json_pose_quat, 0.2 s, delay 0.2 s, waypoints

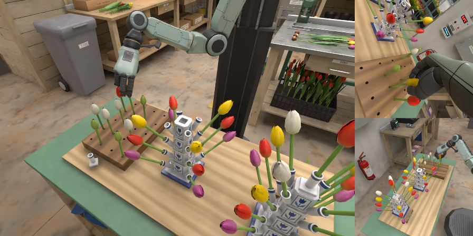R 498 -357 998, 7 -26 -96, 94 35 -2, 22, tips 20 35 149, 31 77 150, 8 76 149, -13 50 73. Camera 1029 113 1431, -68 -32 -66, -41 91 -2
{"arm": {"position": [0.498, -0.357, 0.998], "rotation": [0.107, 0.565, 0.813, -0.088], "gripper": 0.022, "thumb": [0.020, 0.035, 0.149], "index": [0.031, 0.077, 0.150], "middle": [0.008, 0.076, 0.149], "ring": [-0.013, 0.050, 0.073]}}

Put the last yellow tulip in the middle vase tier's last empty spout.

{"arm": {"position": [0.497, -0.357, 1.017], "rotation": [0.109, 0.569, 0.810, -0.086], "gripper": 0.018, "thumb": [0.020, 0.038, 0.147], "index": [0.030, 0.076, 0.149], "middle": [0.008, 0.074, 0.149]}}
